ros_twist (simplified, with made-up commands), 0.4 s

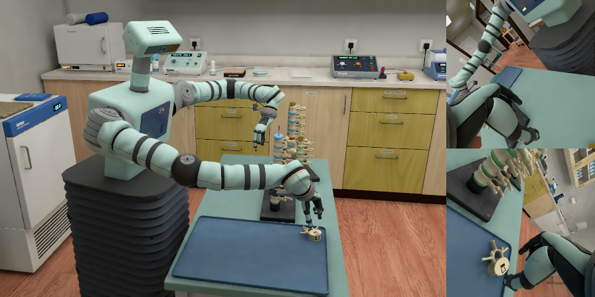R 711 -65 69, 24 -6 -97, 26 97 0, 30, tips 13 10 105, 13 69 105, 5 37 62. L 419 275 147, -2 -1 -100, 6 100 -1, 35, tips 13 -7 105, 13 -72 105, 5 -36 62. Base. Camera 891 -1167 724, -37 85 -36, 92 39 -1

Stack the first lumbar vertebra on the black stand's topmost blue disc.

right_twist: {linear: {x: 0.005, y: 0.000, z: -0.008}, angular: {x: -0.01, y: 0.00, z: 0.01}}
right_gripper: {position: 0.030}
right_thumb: {thumb_x: 0.000, thumb_y: 0.000, thumb_z: 0.000}
right_index: {index_x: 0.000, index_y: 0.000, index_z: 0.000}
right_middle: {middle_x: 0.000, middle_y: 0.000, middle_z: 0.000}
left_twist: {linear: {x: -0.067, y: 0.153, z: -0.169}, angular: {x: 0.00, y: -0.06, z: -0.20}}
left_gripper: {position: 0.035}
left_thumb: {thumb_x: 0.000, thumb_y: 0.000, thumb_z: 0.000}
left_index: {index_x: 0.000, index_y: 0.000, index_z: 0.000}
left_middle: {middle_x: 0.000, middle_y: 0.000, middle_z: 0.002}
cmd_vel: {linear: {x: 0.000, y: 0.000}, angular: {z: 0.000}}
